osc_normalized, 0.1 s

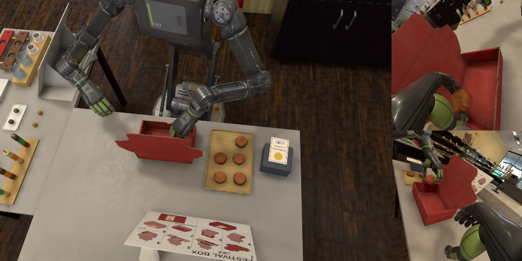R 428 -182 955, -3 32 -95, 63 74 23, 57, tips 15 11 124, 21 83 125, 4 83 125, -12 83 121, -27 85 109. L 442 156 913, 0 1 -100, -79 62 1, 50, tips 15 -16 124, 24 -81 125, 6 -80 125, -10 -42 56, -22 -42 51. Base. Camera 917 401 2011, -41 -16 -90, -29 96 -4

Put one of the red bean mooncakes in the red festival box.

[0.000, 0.000, 0.000, 0.000, 0.000, 0.000, -0.19, 0.000, 0.000, 0.000, 0.000, 0.000, 0.000, 0.000, 0.000, 0.000, 0.000, 0.000, 0.000, 0.000, 0.000, 0.000, 0.048, -0.141, 0.014, 0.057, -0.089, 0.072, 0.26, 0.000, 0.000, 0.000, 0.000, 0.000, 0.000, 0.000, 0.000, 0.000, 0.000, 0.000, 0.000, 0.000, 0.000, 0.000, 0.000, 0.000, 0.000]
